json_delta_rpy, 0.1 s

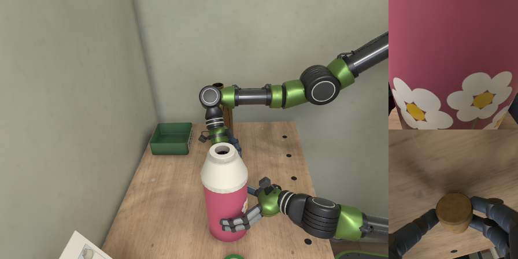R 650 -39 38, -38 -8 -92, -7 -99 12, 31, tips 0 -23 144, 12 27 147, -12 23 146. L 630 207 79, 97 16 -18, 16 -99 0, 104, tips 0 59 145, 12 -62 146, -12 -62 147. Camera 507 735 686, 28 -79 -54, -96 -26 -11

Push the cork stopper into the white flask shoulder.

{"right": {"position": {"x": -0.1, "y": 1.1, "z": 9.6}, "rotation": {"roll": -0.1, "pitch": -1.6, "yaw": 0.5}, "grip": 0.13}, "left": {"grip": 0.70}}
